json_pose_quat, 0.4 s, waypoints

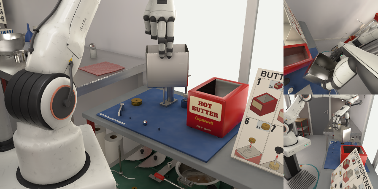R 509 326 305, 2 6 -100, -47 -88 -6, 99, tips 22 6 177, 33 125 178, 9 127 178, -14 61 80, -32 60 72. Base. Camera 69 -598 552, 32 86 -39, 94 -35 -3
{"arm": {"position": [0.509, 0.326, 0.305], "rotation": [0.032, -0.970, 0.241, -0.002], "gripper": 0.099, "thumb": [0.022, 0.006, 0.177], "index": [0.033, 0.125, 0.178], "middle": [0.009, 0.127, 0.178], "ring": [-0.014, 0.061, 0.080], "little": [-0.032, 0.060, 0.072]}, "base": [0.000, 0.000, 0.000]}

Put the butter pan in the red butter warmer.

{"arm": {"position": [0.583, 0.278, 0.325], "rotation": [0.042, -0.998, 0.037, -0.005], "gripper": 0.084, "thumb": [0.022, 0.032, 0.176], "index": [0.033, 0.112, 0.178], "middle": [0.008, 0.113, 0.177], "ring": [-0.014, 0.061, 0.079], "little": [-0.031, 0.060, 0.072]}}
